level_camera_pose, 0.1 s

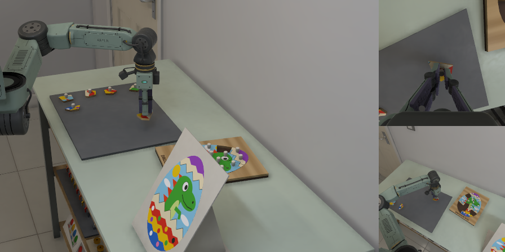R -131 862 1726, -1 100 0, 1 0 -100, 9. Base. Camera 1766, 1 47 88, 100 -2 0
R467716682499600500501500400009 B500500500

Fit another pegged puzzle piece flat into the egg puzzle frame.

R477716671500600500505500400000
